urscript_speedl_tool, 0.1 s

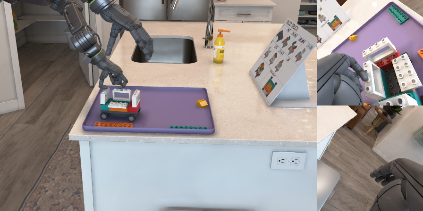R -69 249 893, 0 100 0, 99 0 -15, 81, tips 13 -10 103, 18 89 104, 3 90 105, -11 90 102, -24 88 86. L -157 493 1278, -4 100 0, -99 -4 -16, 23, tips 13 -15 90, 14 -63 90, 5 -36 62, -8 -33 56, -18 -33 50. Base. Camera 588, 0 40 92, 100 -1 0

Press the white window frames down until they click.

speedl(in_tool([0.000, 0.000, 0.000, 0.00, 0.00, 0.00]), a=5) # right
rq_move(0) # right
set_thumb([0.000, 0.000, 0.000]) # right
set_index([0.000, 0.000, 0.000]) # right
set_middle([0.000, 0.000, 0.000]) # right
set_ring([0.000, 0.000, 0.000]) # right
set_little([0.000, 0.000, 0.000]) # right
speedl(in_tool([0.000, 0.002, 0.027, 0.10, -0.01, -0.01]), a=5) # left
rq_move(180) # left
set_thumb([0.000, 0.000, 0.000]) # left
set_index([0.000, 0.000, 0.000]) # left
set_middle([0.000, 0.000, 0.000]) # left
set_ring([0.000, 0.000, 0.000]) # left
set_little([0.000, 0.000, 0.000]) # left
set_base([0.000, 0.000, 0.00])
